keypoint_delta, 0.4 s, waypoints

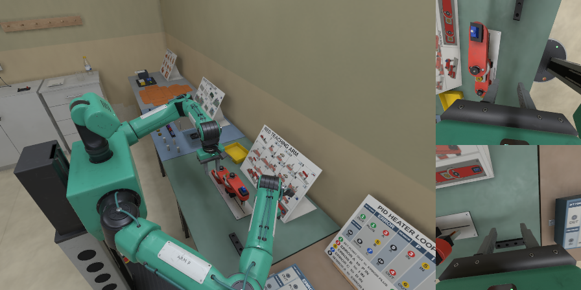R 156 801 577, 0 100 0, 41 0 -91, 53. L -55 676 760, 0 100 2, -91 1 -41, 41. Base. Camera 1713, -3 58 81, 100 4 0

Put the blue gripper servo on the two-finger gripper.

R500500500 L496499502498500500498501500 B500500500
